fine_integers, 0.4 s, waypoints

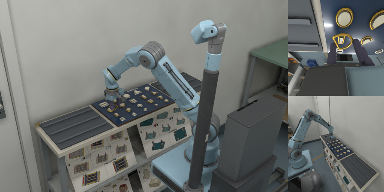R 558 168 904, -3 1 -100, 24 -97 -2, 39. Base. Camera -662 1002 1847, 65 -56 -51, -64 -77 3
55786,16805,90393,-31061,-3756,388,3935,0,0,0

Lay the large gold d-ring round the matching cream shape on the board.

57451,8814,90383,-29548,-10802,230,3054,0,0,0
